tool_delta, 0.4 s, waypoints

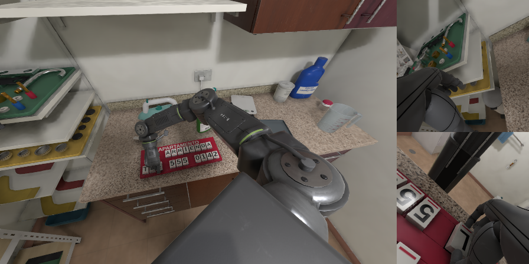R -188 589 301, 0 100 0, 24 0 -97, 23, tips 13 15 91, 13 63 91, 5 38 53, -9 36 47, -18 35 43. L -448 227 182, 0 100 0, 66 0 -75, 81, tips 13 10 103, 18 -89 104, 3 -90 105, -11 -90 102, -24 -88 86. Base. Head -41 48. Camera 1522, 0 75 67, 100 0 0

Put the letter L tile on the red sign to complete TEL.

R500500514500500500485t501516496i502484494m500500500r500500500l500500500 L500500500 B500500500 E501500
